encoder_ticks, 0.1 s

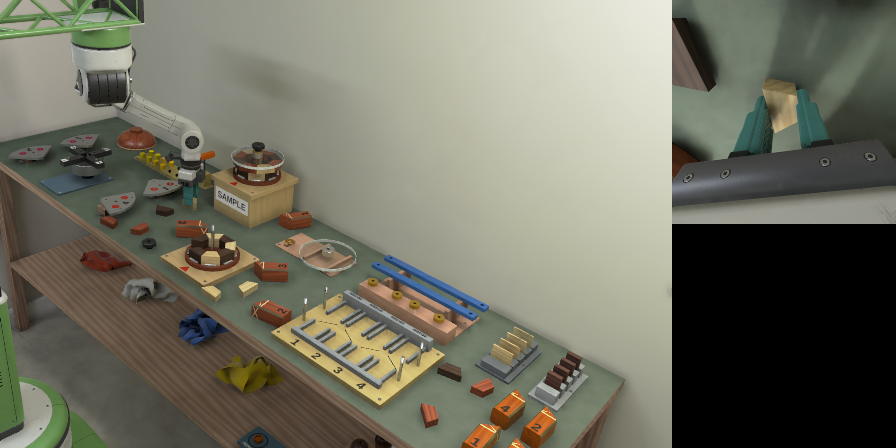R joints -71 73 120 89 -71 -61 33, 711 165 28, 0 0 -100, 87 48 0, 29. Torso joints 606. Base. Camera -528 -1588 1126, 66 58 -48, 70 -71 10
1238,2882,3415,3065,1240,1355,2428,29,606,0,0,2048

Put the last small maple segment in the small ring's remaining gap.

1236,2887,3412,3072,1238,1352,2425,20,606,0,0,2048
